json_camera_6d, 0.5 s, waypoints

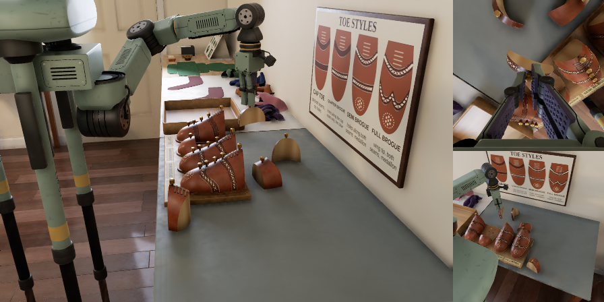R 73 -160 1184, 2 92 40, -63 32 -71, 9. Base. Camera 1312, -1 -92 -39
{"arm": {"position": [0.073, -0.160, 1.184], "rotation": [0.774, 0.236, -0.587, -0.632, 0.319, -0.706], "gripper": 0.009}, "base": [0.000, 0.000, 0.000]}

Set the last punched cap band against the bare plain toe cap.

{"arm": {"position": [-0.047, -0.158, 1.198], "rotation": [0.988, -0.069, 0.138, 0.154, 0.387, -0.909], "gripper": 0.000}, "base": [0.000, 0.000, 0.000]}
